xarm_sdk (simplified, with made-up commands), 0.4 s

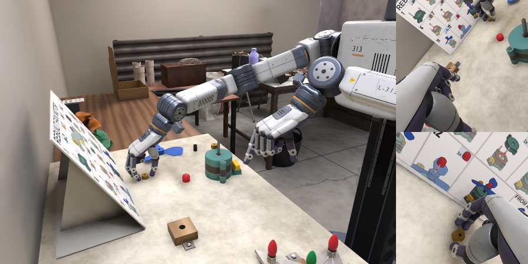R 798 -182 15, 1 0 -100, 100 0 1, 29, tips 15 25 124, 24 68 126, 6 69 125, -10 41 66, -22 39 60. L 549 96 143, 0 0 -100, -94 34 0, 71, tips 15 12 123, 15 -104 124, 6 -44 75, -10 -40 66, -22 -39 60. Base. Camera 942 578 462, -36 -85 -38, -92 40 -2
right.set_servo_cartesian([797.9, -182.3, 14.8, 179.7, -0.1, 90.2])
right.set_gripper_position(253)
right.move_thumb(15.0, 24.7, 124.0)
right.move_index(23.6, 68.0, 125.7)
right.move_middle(6.1, 68.5, 125.2)
right.move_ring(-10.1, 40.6, 65.9)
right.move_little(-21.5, 39.2, 59.5)
left.set_servo_cartesian([549.4, 95.7, 143.2, -179.9, -0.1, -109.7])
left.set_gripper_position(626)
left.move_thumb(15.0, 12.1, 123.0)
left.move_index(15.1, -103.5, 124.4)
left.move_middle(6.0, -43.6, 74.6)
left.move_ring(-9.8, -40.0, 66.1)
left.move_little(-21.5, -38.9, 59.5)
base.move(0.0, 0.0, 0.0)

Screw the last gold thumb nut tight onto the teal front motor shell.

right.set_servo_cartesian([797.9, -182.4, 14.7, 179.7, -0.1, 90.1])
right.set_gripper_position(134)
right.move_thumb(15.0, 29.1, 124.0)
right.move_index(23.6, 58.7, 125.1)
right.move_middle(6.1, 60.3, 125.2)
right.move_ring(-10.1, 40.6, 65.5)
right.move_little(-20.8, 39.3, 58.8)
left.set_servo_cartesian([549.5, 95.5, 142.9, -179.9, -0.1, -109.7])
left.move_thumb(15.1, 11.8, 123.4)
left.move_index(15.8, -105.7, 123.7)
left.move_middle(5.9, -43.4, 74.7)
left.move_ring(-9.8, -40.0, 66.2)
left.move_little(-21.3, -38.9, 59.5)
base.move(0.1, 0.0, 0.0)
